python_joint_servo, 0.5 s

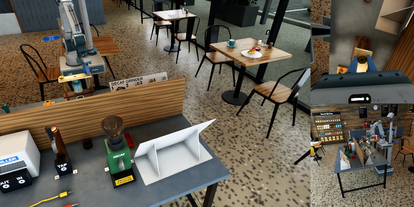R joints -9 12 -2 123 1 44 78, 446 54 312, 0 0 -100, 95 33 0, 27. Torso joints 606. Base. Camera 1790 10 949, -75 31 -58, 38 92 -1
arm.servo_j([-0.163, 0.218, -0.030, 2.151, 0.015, 0.773, 1.363])
arm.gripper.move(0.027)
torso.move(0.606)
base.move(0.000, 0.000, 0.000)

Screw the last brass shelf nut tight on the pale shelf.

arm.servo_j([-0.328, 0.224, -0.213, 2.151, 0.069, 0.769, 2.450])
arm.gripper.move(0.000)
